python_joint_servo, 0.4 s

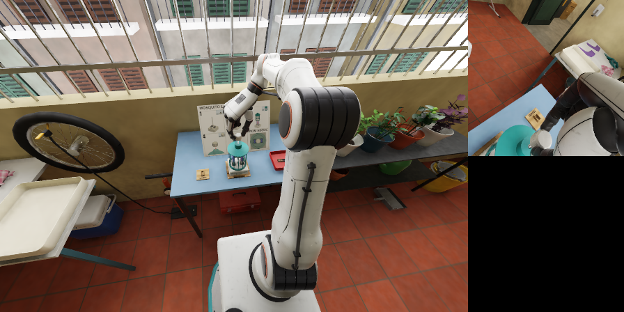R joints 8 19 84 -6 115 -158, 555 42 1139, 0 0 -100, -33 94 0, 13, tips 22 43 176, 22 90 177, 9 64 89, -14 60 80, -31 59 73. Torso joints 551. Base. Head -9 49. Camera 19 145 1615, 65 -10 -75, -15 -99 0
arm.servo_j([0.137, 0.338, 1.474, -0.103, 2.013, -2.760])
arm.gripper.move(0.013)
arm.move_thumb(0.022, 0.043, 0.176)
arm.move_index(0.022, 0.090, 0.177)
arm.move_middle(0.009, 0.064, 0.089)
arm.move_ring(-0.014, 0.060, 0.080)
arm.move_little(-0.031, 0.059, 0.073)
torso.move(0.551)
base.move(0.000, 0.000, 0.000)
head.move(-0.151, 0.851)

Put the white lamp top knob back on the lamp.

arm.servo_j([0.138, 0.339, 1.511, -0.080, 1.967, -2.758])
arm.gripper.move(0.000)
arm.move_thumb(0.022, 0.056, 0.172)
arm.move_index(0.023, 0.078, 0.174)
arm.move_ring(-0.014, 0.060, 0.079)
arm.move_little(-0.030, 0.059, 0.073)
head.move(-0.152, 0.850)
